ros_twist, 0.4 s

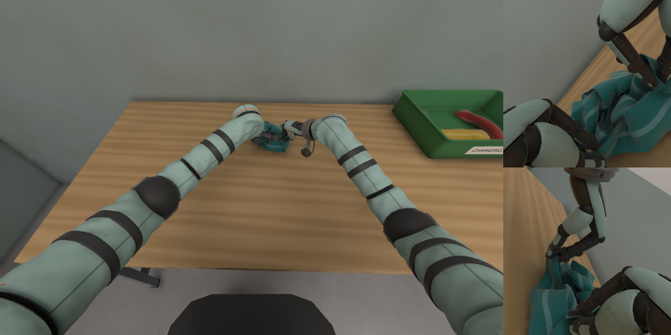R 666 -122 61, 30 15 -94, 69 65 32, 0, tips 14 33 105, 19 42 105, 2 38 106. L 673 -21 54, 11 -2 -99, -98 15 -11, 0, tips 13 -31 106, 18 -44 106, 1 -43 106. Base. Head 0 43. Camera 154 -1 541, 62 0 -79, 0 -100 0

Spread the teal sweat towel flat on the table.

right_twist: {linear: {x: 0.002, y: 0.010, z: 0.079}, angular: {x: 0.13, y: -0.03, z: -0.27}}
right_gripper: {position: 0.000}
right_thumb: {thumb_x: 0.000, thumb_y: 0.000, thumb_z: 0.000}
right_index: {index_x: 0.000, index_y: 0.000, index_z: 0.000}
right_middle: {middle_x: 0.000, middle_y: 0.000, middle_z: 0.000}
left_twist: {linear: {x: -0.007, y: 0.082, z: 0.088}, angular: {x: -0.04, y: -0.26, z: -0.01}}
left_gripper: {position: 0.000}
left_thumb: {thumb_x: 0.000, thumb_y: 0.000, thumb_z: 0.000}
left_index: {index_x: 0.000, index_y: 0.000, index_z: 0.000}
left_middle: {middle_x: 0.000, middle_y: 0.000, middle_z: 0.000}
cmd_vel: {linear: {x: 0.000, y: 0.000}, angular: {z: 0.000}}
head: {pan: 0.00, tilt: 0.00}
